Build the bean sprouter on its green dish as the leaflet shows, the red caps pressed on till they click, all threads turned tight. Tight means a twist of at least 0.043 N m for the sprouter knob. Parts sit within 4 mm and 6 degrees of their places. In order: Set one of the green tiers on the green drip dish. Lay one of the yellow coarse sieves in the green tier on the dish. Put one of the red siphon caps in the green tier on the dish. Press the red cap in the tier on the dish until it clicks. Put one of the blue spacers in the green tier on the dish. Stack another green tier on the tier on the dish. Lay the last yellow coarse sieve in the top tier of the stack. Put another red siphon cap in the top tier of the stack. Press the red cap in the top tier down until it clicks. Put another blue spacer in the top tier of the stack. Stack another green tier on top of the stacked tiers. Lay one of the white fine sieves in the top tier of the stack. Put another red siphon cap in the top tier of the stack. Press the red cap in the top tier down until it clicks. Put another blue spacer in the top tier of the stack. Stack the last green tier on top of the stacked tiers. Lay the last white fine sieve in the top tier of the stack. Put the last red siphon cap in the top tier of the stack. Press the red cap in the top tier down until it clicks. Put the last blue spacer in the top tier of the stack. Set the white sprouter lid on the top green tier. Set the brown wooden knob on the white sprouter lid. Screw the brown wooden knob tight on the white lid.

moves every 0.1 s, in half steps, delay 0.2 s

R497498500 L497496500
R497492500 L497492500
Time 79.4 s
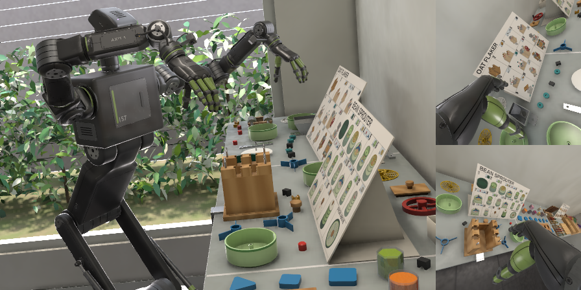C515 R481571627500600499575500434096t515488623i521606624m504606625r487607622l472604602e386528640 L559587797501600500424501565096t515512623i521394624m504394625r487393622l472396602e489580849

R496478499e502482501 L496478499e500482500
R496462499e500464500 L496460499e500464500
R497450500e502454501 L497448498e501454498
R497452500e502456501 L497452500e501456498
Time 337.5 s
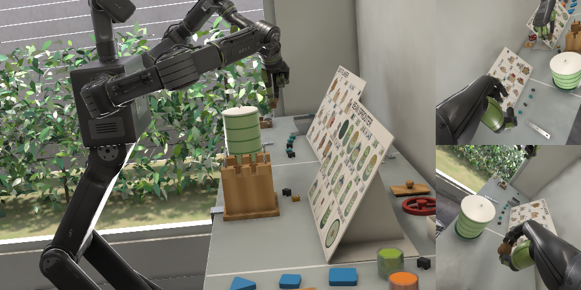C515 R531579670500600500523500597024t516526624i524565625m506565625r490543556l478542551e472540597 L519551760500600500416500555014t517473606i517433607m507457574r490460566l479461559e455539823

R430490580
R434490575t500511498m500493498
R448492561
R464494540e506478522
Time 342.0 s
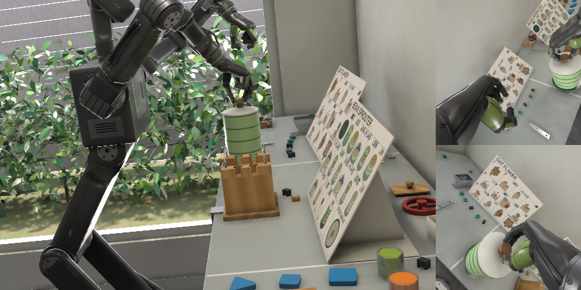C515 R509582698500600501599500512022t515527625i524563625m507564625r490543556l478542551e465503626 L519551759500600500416500555014t517473606i517433607m507457574r490460566l479461559e455539822

R494510498499590502500
R494508498499574502500e526524561
R494508498499554502500e537536531
R494508498500530503500e525526517
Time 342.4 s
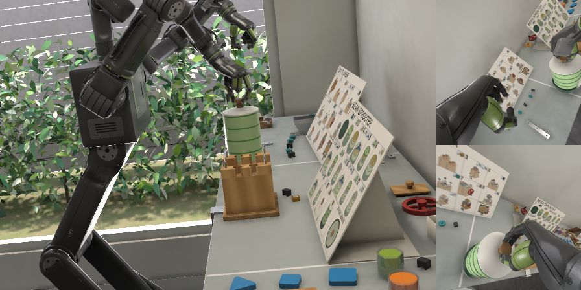C515 R509582698501600500583500445022t515527625i524563625m507564625r490543556l478542551e465500646 L519551760500600500416500555014t517473606i517433607m507457574r490460566l479461559e456539822

Re511512509
hold
R493508499
Rt502524492i498491497m499488495
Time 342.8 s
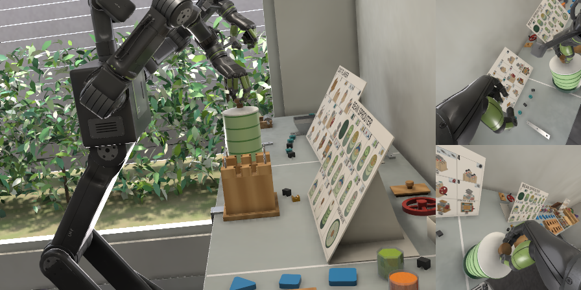C515 R509582698501600500566500425022t515527625i524563625m507564625r490543556l478542551e469505649 L519551759500600500416500555014t517473606i517433607m507457574r490460566l479461559e456539822

R493504499t501507499i499497500m500496499e507510501
R494500498t500499500i500501500m500501500e510512497
Rt500496500i500503500m500503500e508508499
R496502499499494502500t499495500i500505500m500505500r500500501e509508495
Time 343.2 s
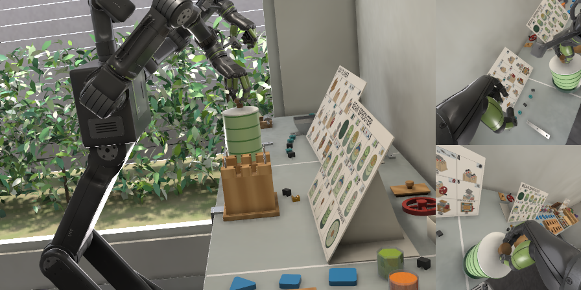C515 R509582698501600500566500425022t516527625i524564625m507564625r490543556l478542551e470505649 L519551759500600500416500555014t517473606i517433607m507457574r490460566l479461559e455539822

R496500499499474502500t499492499i500511500m500510500r500500503l500499501e510510477
R496498499500450500500t500495499i500509500m499508500r500499504l501498505
R497498498501424498500i500504500m499504500r500498507l500499504
R497498498502406501500l500499503
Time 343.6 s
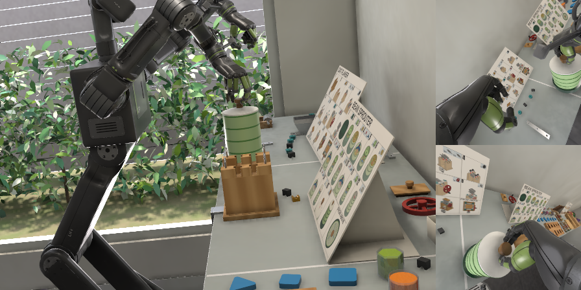C515 R509582698499600500572500431035t515520625i524571625m507571625r490543557l478541551e472507646 L519551760500600500416500555014t517473606i517433607m507457574r490460566l479461559e455539822

R498498496502400501500t500501500r500500503l501498503e498522405
R498498499501400498500r500500502
R497498500501400498500l501499502
R497498500500400500500e498554415
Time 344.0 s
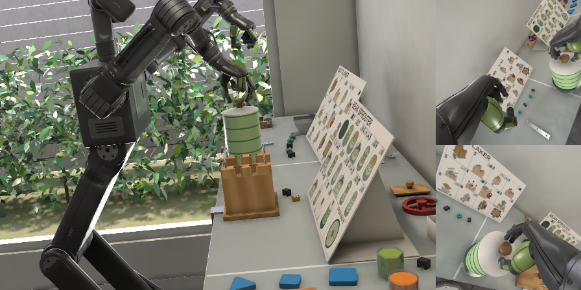C515 R509582698499600500600501490042t515518624i524575625m506575625r490541564l478539556e471509628 L519550759500600500416500555014t517473606i517433607m507457574r490460566l479461559e455538822

R498496499500408500500r500499501l500501501
R498496499502416501500
R498498499502418501500l500501501
R498498499503418500500e528592474
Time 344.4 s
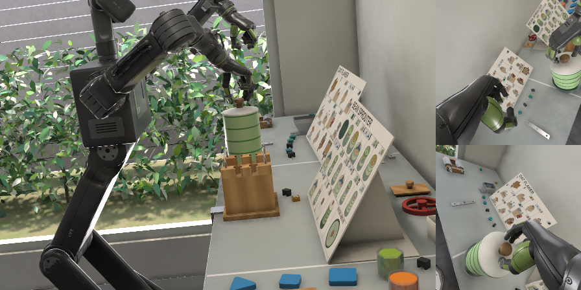C515 R508582698500600499580501560041t515519624i524575625m506575625r490541565l479538558e471520610 L519551759500600500416500555014t517473606i517433607m507457574r490460566l479461559e455539822

R498498499501416498500l500500501e540616491
R498498496500412500500e540604514
R498498496500406500500
R497498498501400498500
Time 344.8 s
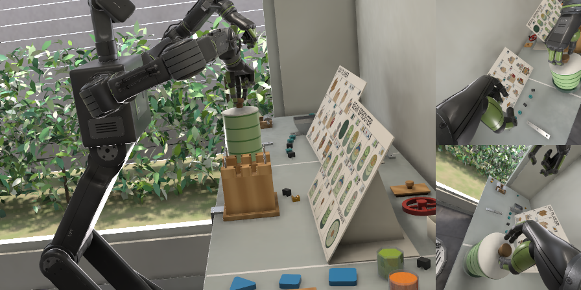C515 R509582699500600500531500595041t515519624i524575625m506575625r490540566l479539559e477540605 L519550759500600500416500555014t517473606i517433607m507457574r490460566l479461559e455539822

R496498499501398498500
R496498499501398498500e536514584
R496498499501398498500e530492589
R497500498500398497500
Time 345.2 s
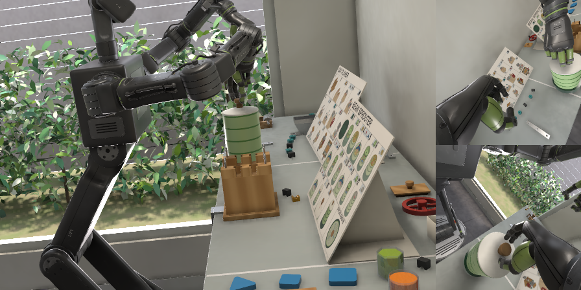C515 R509582698500600500468500595041t515519624i524575625m506575625r490540566l479539560e485552615 L519551759500600500416500555014t517473606i517433607m507457574r490460566l479461559e455539822

R498500496498400499500e516474596
R497498498498418499500e507458579
R497496498500440497500e499464553
R498498496500466497500
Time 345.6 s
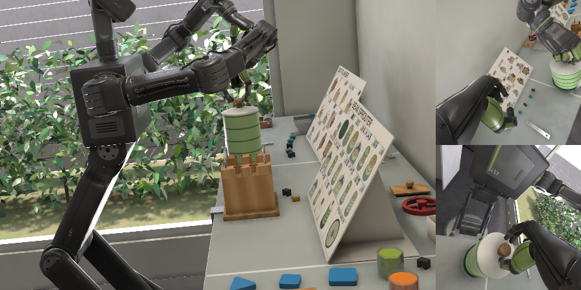C515 R508583699500600501407499537041t515519624i524575625m506575625r490540566l479539560e490549635 L519551759500600500416500555014t517473606i517433607m507457574r490460566l479461559e455539823

hold
hold
R500500497500500500500
hold
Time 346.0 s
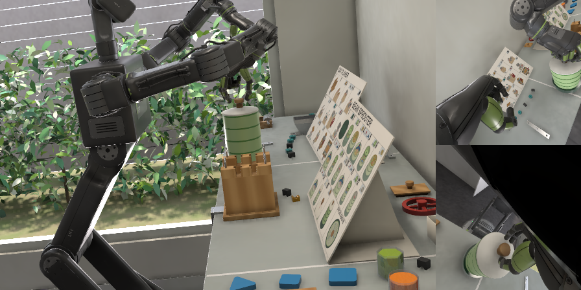C515 R508582699500600500400500509041t515519624i524575625m506575625r490540566l479539560e490545641 L519550760500600500416500555014t517473606i517433607m507457574r490460566l479461559e455539822

R496498499
hold
Rt500504500i500495500m500495500
R498498496
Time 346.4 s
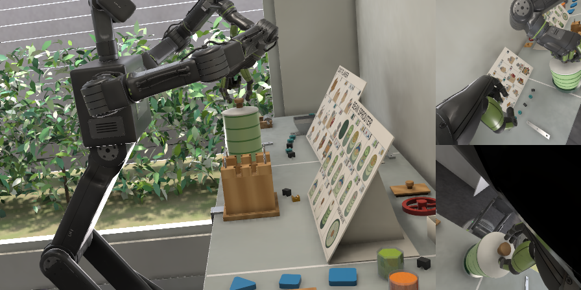C515 R508582698500600500400500509041t515519624i524575625m506575625r490540566l479539560e490545642 L519551759500600500416500555014t517473606i517433607m507457574r490460566l479461559e455539822

R501498496t500504500i500495500m500495500
Rt500503500i500495500m500495500
Rt499503500i500495500m500495500
Rt499503500i500495500m500495500
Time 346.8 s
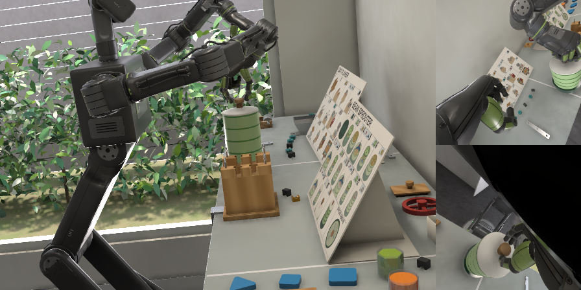C515 R509582698500600500400500509032t516522624i524570625m506570625r490540566l479539560e490545642 L519551759500600500416500555014t517473606i517433607m507457574r490460566l479461559e455539822

Rt500503500i500495500m500495500
Rt500504499i499498499m500498499
R497500498500504500500t501516496i498493498m500494497r500500498l500500498
R497500498500524500500t503527491i498488496m499489495r500500497
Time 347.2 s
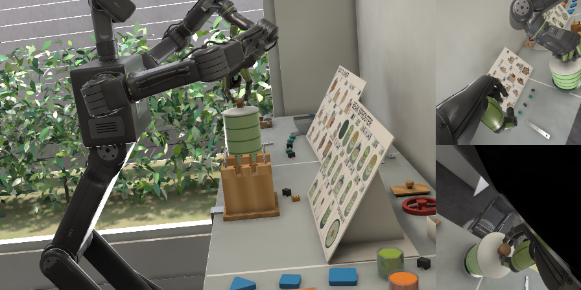C515 R509582698500600500400500509025t515524624i524565626m506565626r490540566l479539560e490545642 L519551759500600500416500555014t517473606i517433607m507457574r490460566l479461559e455539822

R497502498500548500500t503530489i498486495m499487494l501500497e496500459
R498502496500574500500i498484495m499486494r500500497
R498502496500592500500r500500497l501501497e485498418
R497502498500600500500r500500497
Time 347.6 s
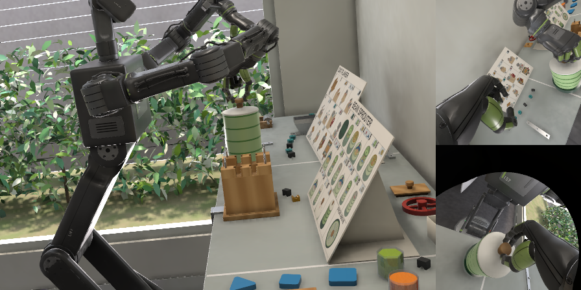C515 R509583698500600500406500534022t515527624i524564625m505564624r490540563l479539557e489545637 L519551760500600500416500555014t517473606i517433607m507457574r490460566l479461559e455539822

R497502498500602500500r500500497l500500498e467486409
R498504499500602500500t504529490r500500497l500500498
R498504499500602500500e458464430
R497504498500598500500
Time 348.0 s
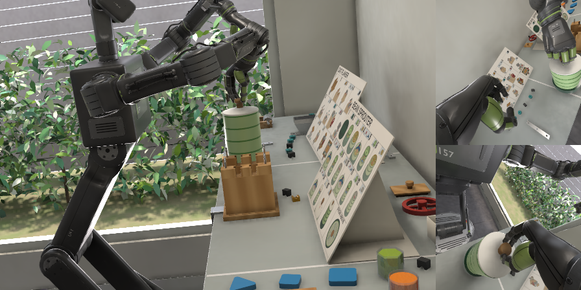C515 R509583698500600499455501589021t514527624i524564625m505564625r491540559l479540554e484543618 L519551759500600500416500555014t517473606i517433607m507457574r490460566l479461559e455539822

R497504498500596500500r499501499l500501499e456436466
R497506500500588500500e456416491
R497506498500580500500
R497506498500576500500t505529489r500501499l500501499e461410531
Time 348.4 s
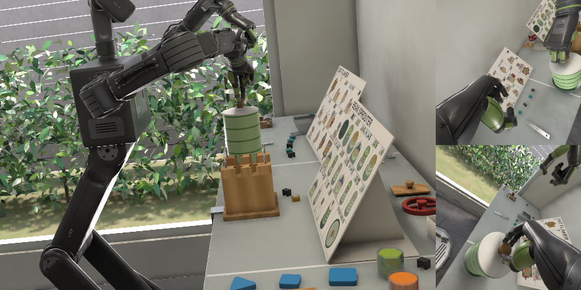C515 R509582698500600500526500597021t514527624i524564625m505564624r490540558l479540552e475532606 L519551759500600500416500555014t517473606i517433607m507457574r490460566l479461559e455539823

R497506498498576499500
R496506499498576499500
R496508499499580502500r500501499
R497508498499588502500
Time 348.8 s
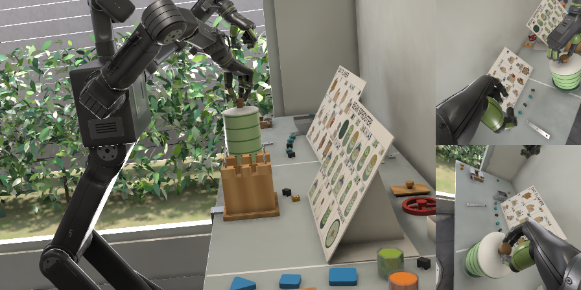C515 R509582698500600500574500567021t514527624i524564625m505564624r490541557l478541551e466512612 L519551759500600500416500555014t517473606i517433607m507457574r490460566l479461559e455539822

R495508496497596500500e496460593
R494508498497600500500e513484591
R494508498497602500500e517496595
R494508498497602500500e524510592
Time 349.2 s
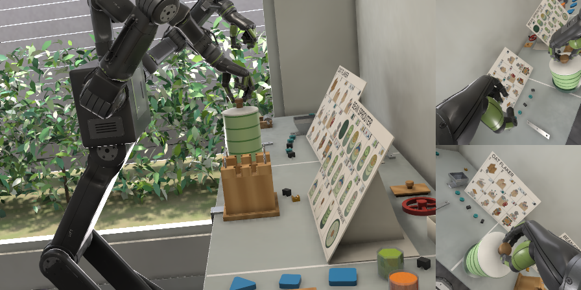C515 R509582698500600500600500506021t514527624i524564625m505564624r490542556l478542551e462500628 L519550759500600500416500555014t517473606i517433607m507457574r490460566l479461559e455539822

R493508499497596500500e527518582
R493508499499578502500e533532556
R493508499499554502500e535538530
R494508498499526502500e525526514
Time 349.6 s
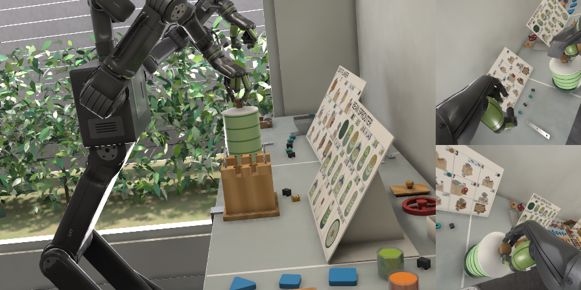C515 R509582699500600500578500438021t514527624i524564625m505564624r490542556l478542551e466501646 L519550759500600500416500555014t517473606i517433607m507457574r490460566l479461559e455539822

hold
hold
hold
R494504498t502518495i498490497m501492497
R494502498t500503500i500498500m500498500
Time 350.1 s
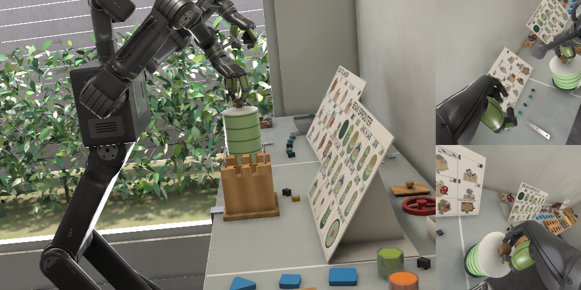C515 R508582699501600500566500425021t515527624i524564625m505564624r490542556l478542551e471506649 L519550759500600500416500555014t517473606i517433607m507457574r490460566l479461559e455538822

R496500499t500498500i500502500m500502500
R496502499499496502500t500497500i500504500m499504500
R496502499500476500500t500493500i500508500m500508500r500499501l500499501
R497500498500452500500t500492500i499510499m500510500r500497503l500499504
R498496496500426500500t500495500i499507499m501506500r500499506l500499503
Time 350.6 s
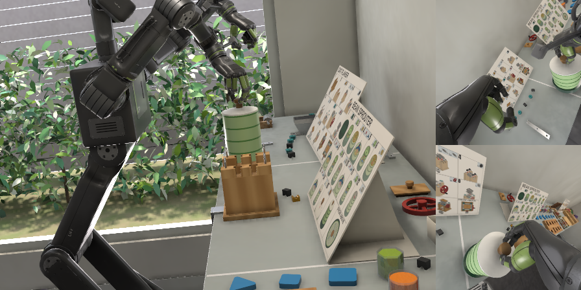C515 R508582699500600500567500426027t515525624i525567626m505566625r490542556l478542551e471506649 L519551759500600500416500555014t517473606i517433607m507457574r490460566l479461559e455539822

R498498496502408501500i499502500r500500505l501499506e497508416
R498498496502402501500r500499503
R500498497501400498500t500501500r500500502l501499504
R498496499501398498500r500500502e499544403
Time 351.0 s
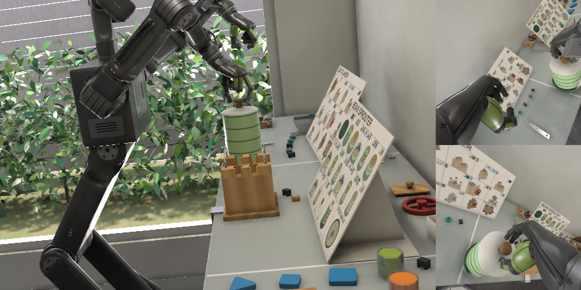C515 R508583699499600500595501469042t515518624i524576625m506575625r490540561l478540555e470506635 L519551759500600500416500555014t517473606i517433607m507457574r490460566l479461559e455539822

R498496499500400500500r500500502
R498498499500408500500r500500502e502554428
R498498499503416500500
R498496499503418500500
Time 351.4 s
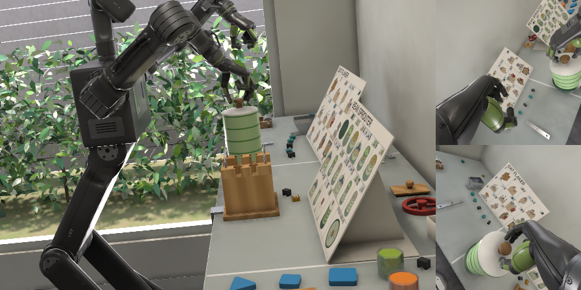C515 R508582699500600499594501535041t515519624i523575625m506575625r490540564l479539559e470515615 L519550759500600500416500555014t517473606i517433607m507457574r490460566l479461559e455539822

R498496499500418500500e529592472
R498498499500418500500r500500501e543618488
R498500496500412500500e543608510
R498498496501404498500
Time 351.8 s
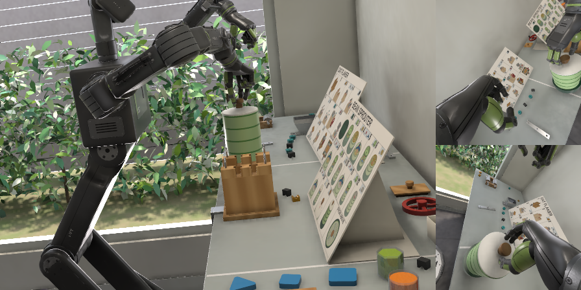C515 R508582699500600499547501588041t515519624i523575625m506575625r490540565l479539559e474531605 L519551759500600500416500555014t517473606i517433607m507457574r490460566l479461559e455539822

R497498498501400498500
R496498499501398498500
R496498499500398500500e534516580
R498498499500398500500e528492588
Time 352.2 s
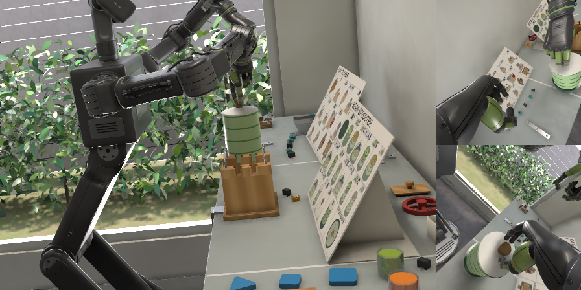C515 R508582699500600500479500598041t515519624i523575625m506575625r490540566l479539559e482549611 L519551759500600500416500555014t517473606i517433607m507457574r490460566l479461559e455539822

R498500499501398498500
R497500498500400497500e517484595
R497498498500416497500e509470580
R498498496498436499500e502464562
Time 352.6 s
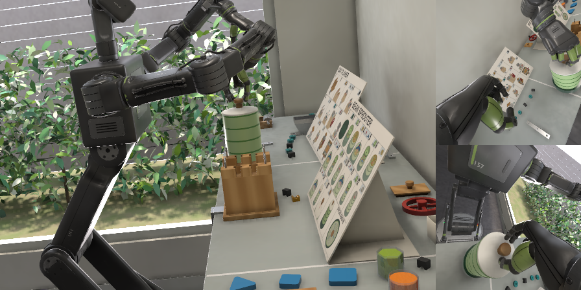C515 R508582699500600501417499556041t515519624i523575625m506575625r490540566l479539559e489550629 L519551760500600500416500555014t517473606i517433607m507457574r490460566l479461559e455539822

R498498496498464499500
hold
hold
R498500496500500500500
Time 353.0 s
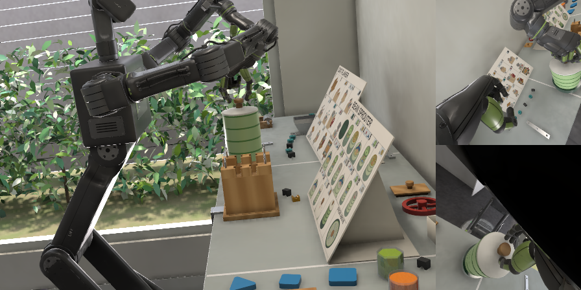C515 R508582699500600500400500510041t515519624i523575625m506575625r490540566l479539559e490545642 L519550760500600500416500555014t517473606i517433607m507457574r490460566l479461559e455538822

hold
Rt500504500i500495500m500496500
hold
R498498496t500504500i500495500m500496500
